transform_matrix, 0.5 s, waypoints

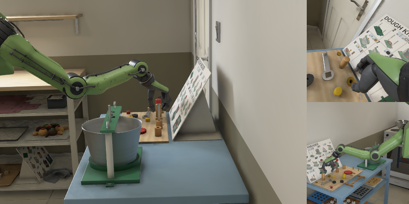R 715 -99 70, 0 0 -100, 99 14 0, 37, tips 16 22 124, 24 73 125, 6 74 125, -10 40 66. Base. Camera -90 -1835 571, 40 89 -24, 91 -42 -3
matrix: -0.136 0.991 0.004 0.715 0.991 0.136 -0.001 -0.099 -0.001 0.004 -1.000 0.070; gripper: 0.037; thumb: 0.016 0.022 0.124; index: 0.024 0.073 0.125; middle: 0.006 0.074 0.125; ring: -0.010 0.040 0.066
base: 0.000 0.000 0.000

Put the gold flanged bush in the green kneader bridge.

matrix: -0.137 0.991 0.006 0.715 0.991 0.137 0.000 -0.099 -0.001 0.006 -1.000 0.058; gripper: 0.044; thumb: 0.015 0.017 0.125; index: 0.024 0.076 0.125; middle: 0.006 0.076 0.125
